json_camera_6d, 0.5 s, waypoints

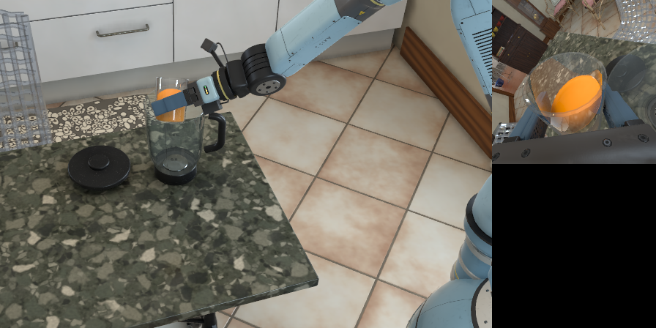R -171 -120 1531, -93 32 20, 16 -14 98, 70. Camera 1971, 6 -73 -68
{"arm": {"position": [-0.171, -0.120, 1.531], "rotation": [-0.338, -0.938, -0.076, 0.164, -0.139, 0.977], "gripper": 0.070}}

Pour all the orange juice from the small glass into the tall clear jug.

{"arm": {"position": [-0.180, -0.131, 1.538], "rotation": [-0.255, -0.938, 0.234, 0.236, 0.174, 0.956], "gripper": 0.061}}
